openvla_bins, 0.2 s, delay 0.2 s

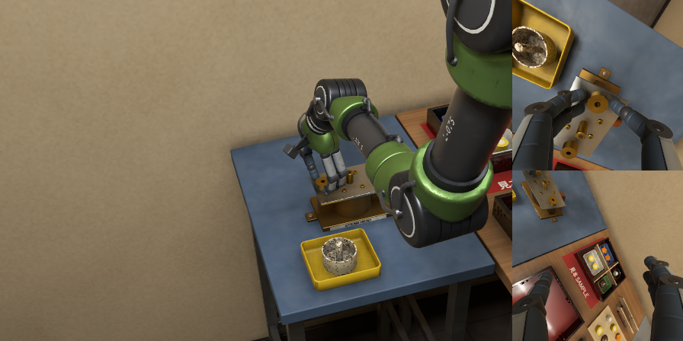R 473 -169 1162, -18 21 96, 12 -96 24, 126, tips 0 -75 146, 12 74 147, -12 74 147. L 134 19 1333, 12 78 61, -55 -46 70, 34, tips 0 26 146, 12 -25 147, -12 -25 146. Base. Camera 965, -11 -77 -63

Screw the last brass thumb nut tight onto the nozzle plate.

128 128 128 128 128 128 255 128 128 128 128 128 128 128 128 128 128 127 128 119 60 72 70 128 128 128 128 128 128 128 128 128 128 128 128
